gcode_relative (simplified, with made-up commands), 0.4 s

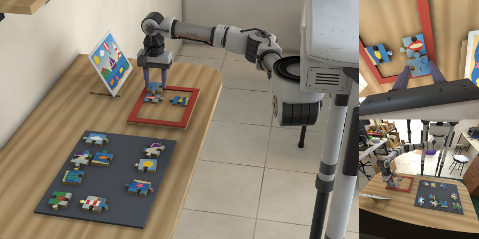R 699 -420 49, 0 0 -100, 100 -5 0, 48. Base. Camera 312 1278 1030, 15 -83 -54, -99 -17 -2

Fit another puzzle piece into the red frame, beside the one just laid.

G91 G1 X-0.4 Y0.1 Z-3.1 A0.0 B0.0 C0.0 S38.2
